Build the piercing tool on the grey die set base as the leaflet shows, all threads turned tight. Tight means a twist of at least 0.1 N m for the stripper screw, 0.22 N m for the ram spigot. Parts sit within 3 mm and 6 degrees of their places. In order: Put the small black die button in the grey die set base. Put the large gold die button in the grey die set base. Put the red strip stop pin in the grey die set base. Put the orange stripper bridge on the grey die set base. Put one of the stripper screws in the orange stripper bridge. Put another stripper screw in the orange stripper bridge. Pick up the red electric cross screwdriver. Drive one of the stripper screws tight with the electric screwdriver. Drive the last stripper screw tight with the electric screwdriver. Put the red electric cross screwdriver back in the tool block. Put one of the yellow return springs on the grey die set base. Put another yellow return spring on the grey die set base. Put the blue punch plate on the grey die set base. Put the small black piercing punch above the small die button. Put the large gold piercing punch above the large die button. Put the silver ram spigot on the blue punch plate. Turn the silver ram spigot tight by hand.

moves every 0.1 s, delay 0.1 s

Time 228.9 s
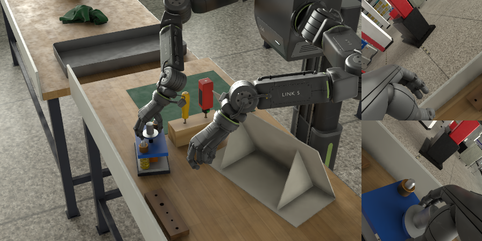C535 R478750593501600502416502446053t513507605i520572605m505572605r492534555l482533549e501668672 L517702496500600500592500540024t513479605i520442606m505442605r491466555l481466549e614649510

R500498501498511501500t501513499i500495500m500496499r500500498l500500499
R501498501498548501500t501520497i499491499m500492498l500500498
R501498501499567501500t502521497i499490499m500491498r500500497l501500498e512527473
R500498501499574501500i499488499m500489498l501500498e515520457
R500498501500576501500t502514498i499492499m500492499e519509444
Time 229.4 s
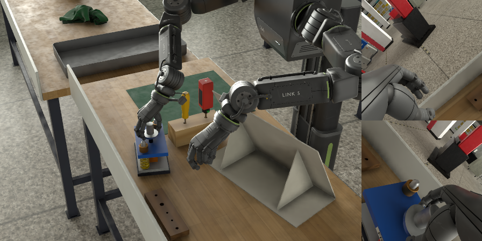C535 R478750593501600501413502451047t512511604i520570605m505570605r492534553l482533548e502672673 L518703496500600500592500540024t513479605i520442606m505442605r491466555l481466549e614649510

R501499501501577501500t501506500i500497500m500498500r500500501l499500500e525498433
R502499502501572501500t500501500i500501500m500501500l500500501e529484427
R501498502501536502500t500499500i500502500m500502500l500500501e515484458
R500496501500491502500i500503500m500503500e496491502
R499495501500453502500t500498500i500503500m500503500e481493536
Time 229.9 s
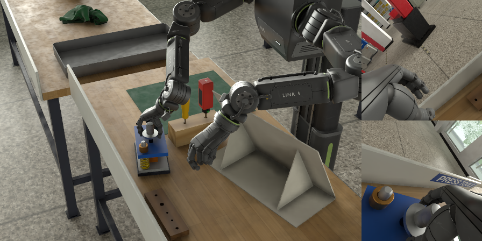C535 R478751593502600500409502541049t511509604i520571605m505571605r492534553l482533548e510671651 L518703495500600500592500540024t513479605i520442606m505442605r491466555l481466549e614649510

R500497503499434501500t501498500i500503500m500503500e477494552
R501498502499427500500t500498500i500501500m500501500e480495555
R502498502499425500500t501500500i499497500m501498500r500500502l500500502e484499555
R502499501500424500500i499494500m501495500
R502499501499429500500t500502500i500499500m500499500
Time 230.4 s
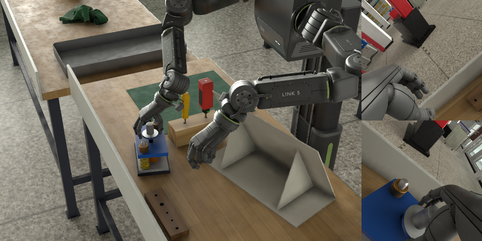C535 R478750593501600501406501466055t512506604i520573605m505573605r492533554l482533548e502668668 L517702496500600500592500540024t513479605i520442606m505442605r491466555l481466549e614649510

R501498501499465501500t500509500i500497500m500498500
R500497501498510501500t501516499i500493500m500494499r500500498l500500498e502509501
R501498501498548501500t501521497i499490500m500490499l501500498e507519486
R501498501499567501500t502520497r500500497
R500498500499574501500t503520496i499488499m500489498l501500498
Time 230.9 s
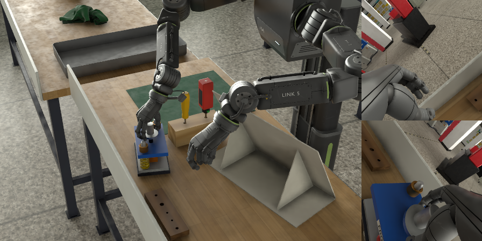C535 R478750594501600501423502436047t512511605i520571605m505571605r492534554l482533548e501669675 L517703496500600500592500540024t513479605i520442606m505442605r491466555l481466549e614649510

R500498501500576501500t502515498i499491499m500491499e520514446
R501499501500576501500t501506500i500497500m500497500r500500501l500501500e524501435
R502499502501574501500t500501500i500502500m500502500l500500501e530484425
R501497501501556502500t501500500i500503500m500503500e527483439
Rt500499500i500503500m500504500
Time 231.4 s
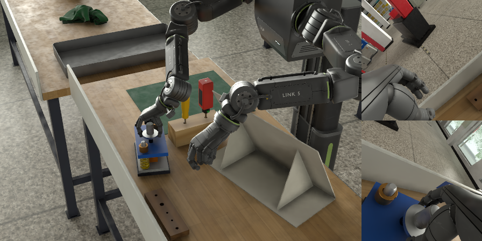C535 R478751593502600500405502530047t511510605i520570606m505570605r492533553l482534547e508673655 L518703496500600500592500540024t513479605i520442606m505442605r491466555l481466549e614649510

R499494500500515502500t501498500i500503500m500504500
R500497502t501498500m500501500
hold
Ri500499500
R501499501500490500500
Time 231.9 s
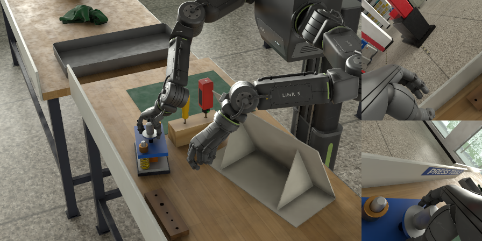C535 R478750593500600500417500556055t512507605i520574606m505574605r492533553l482533548e513670646 L517703496500600500592500540024t513479605i520442606m505442605r491466555l481466549e614649510

R501500501500469500500e485503528
R501499502500448500500t500499500l500500501e476503547
R501499502499434500500r500500501
R501498502499428500500l500500501e476497559
R502498502499426500500i500501500r500500502l500500501e481500559
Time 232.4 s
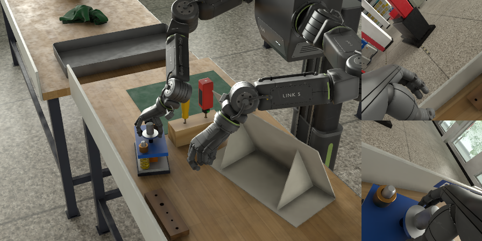C535 R477750593501600501401501517055t512506605i520573606m505574605r492533554l482533548e507670656 L518703495500600500592500540024t513479605i520442606m505442605r491466555l481466549e614649510

R502498501499425500500t501504500i500496500m500495500l500500501
R502499501499425500500
R501498501499445500500
R501498502499488501500t500504500i499499500
R501498501499530501500t500512499i499495500m500495499r500500498l500500499e504513492
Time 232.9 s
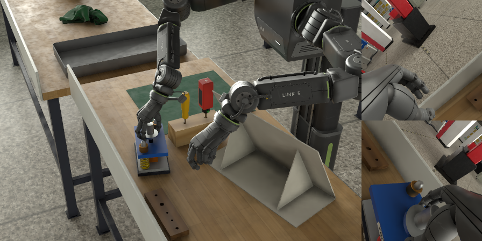C535 R478750593501600502431502428050t513508605i520571606m505571606r492533555l482533550e501667674 L517703496500600500592500540024t513479605i520442606m505442605r491466555l481466549e614649510

R501498501499559501500t500520497i499491499m500491498l501500498
R500498501499571501500t501520497m500490498r500500497e514523464
R500498501499575501500t501520497i499489499m500488498l501500498e519521453
R500498502500576501500t501511499i499494500m500493499r500500499l500500499e523509441
R501500503501576501500t500501500i499500500m499500500r500500501l500500501e529492428
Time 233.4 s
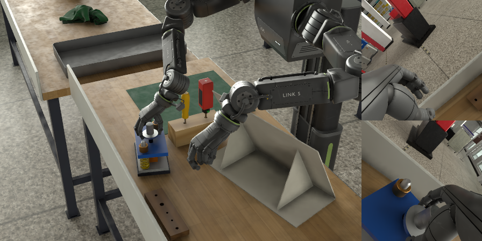C535 R478750593501600500402501482047t512510605i520569605m505570605r492533553l483533547e504674667 L518703496500600500592500540024t513479605i520442606m505442605r491466555l481466549e614649510

R502498503501556501500t500499500i500502500m500502500e523483439
R501497502500513502500t500499500i500503500m500503500l500500501e505485479
R500495501500470502500t500498500i500503500m500504500e488491521
R500497502500441501500t500497500i500503500m500503500e478493546
R501498503500429500500t500498500i500501500e477496555
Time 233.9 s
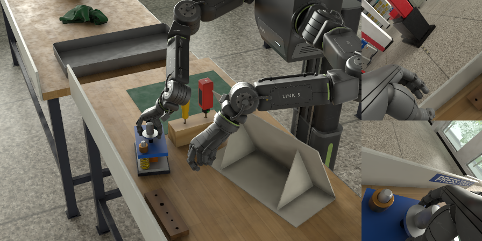C535 R478750593501600500406501534052t512508605i520572606m505573605r492533554l482533548e509670652 L518703495500600500592500540024t513479605i520442606m505442605r491466555l481466549e614649510

R502499502499425500500t500498500e481500558
R502499501499424500500t501504500i500496500m500495500r500500502l500500502
R502499500499424500500
R501498501499444501500i500496500e494494527
R501497501499487501500t500504500i499498500m500499499
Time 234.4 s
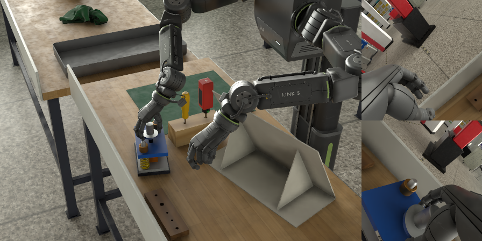C535 R478750593501600502419502441050t513508605i520571606m505571606r492533555l482533550e501668672 L517703496500600500592500540024t513479605i520442606m505442605r491466555l481466549e614649510

R500497501498530501500t500512499i499495500m500495499r500500498l500500498
R500498501499558501500t500520497i499492499m500491498e510526479
R500498501499570501500t501520497i499491499r500500497l501500498e513519463
R500498501500574501500t501520497i499489499m500489498l501500498e517512449
R501498502500576501500t500511499i499494500m500494499r500500499l500500499e522505439
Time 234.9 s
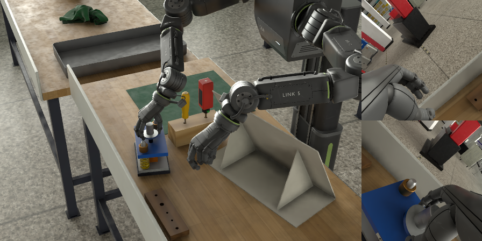C535 R478750593501600501407502463047t513511605i520569605m505570605r492533553l482533548e503673671 L518703496500600500592500540024t513479605i520442606m505442605r491466555l481466549e614649510

R501499503501576501500t500501500i499500500m500499500r500500501l500500501e528489427
R502498503501555502500t500499500i500502500m500502500e524481439
R501497502501512502500t500499500i500502500m500503500l500500501e506485479
R500495501500470502500t500498500i500503500m500503500e488491521
R500497502499441500500t500497500i500503500m500503500e477494546
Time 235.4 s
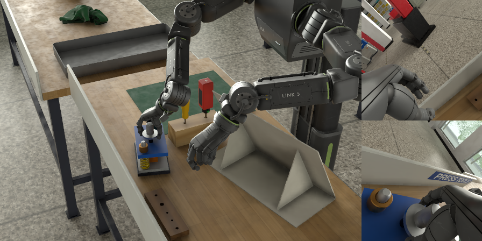C535 R478751593501600500410501543050t513509605i520571606m505571605r492533553l482533548e510671650 L517703495500600500592500540024t513479605i520442606m505442605r491466555l481466549e614649510

R501498502499429500500i500502500e477496556
R501498502499425500500m500501500e481501559
R502498501499424500500t500504500i500496500m500495500r500501502l500500502
R502499501499423500500
R502498501499444501500i500496500e493493524
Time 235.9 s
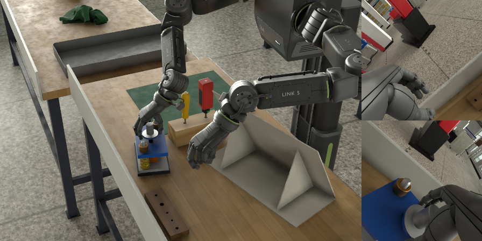C535 R478750594501600501409502459054t513507605i520573606m505573605r492533554l482533549e502669670 L517702496500600500592500540024t513479605i520442606m505442605r491466555l481466549e614649510

R502498501498487501500t500503500i500499500m500499500
R501497501499530501500t500511499i499496500m500495499r500500498l500500498
R501498501499558501500t501520497i499492499m500491498e510526479
R500498501499570501500t501520497i499491499m500490498r499500497l501500498e514521462
R500498501499574502500i499489499m500488498l501500498e518515450
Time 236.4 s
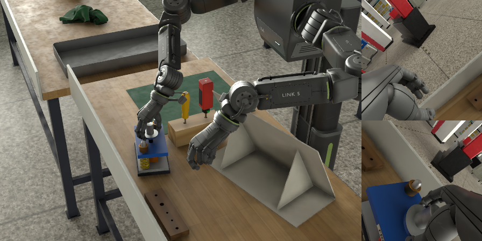C535 R478751593501600501416502445047t513511605i520570605m505570605r492534554l482533549e502672674 L517703496500600500592500540024t513479605i520442606m505442605r491466555l481466549e614650510

R500498501500576501500t501511499i499494500m500494499r500500499l500500499e522504439
R501499502501576501500t500501500i500501500m500501500r501500501l500500501e528489426
R501497502501555501500t500499500i500502500m500502500e523480438
R501496502501512502500t500499500i500503500m500503500l500500501e506485479
R500495501500470502500t500498500i500503500m500503500e488491521
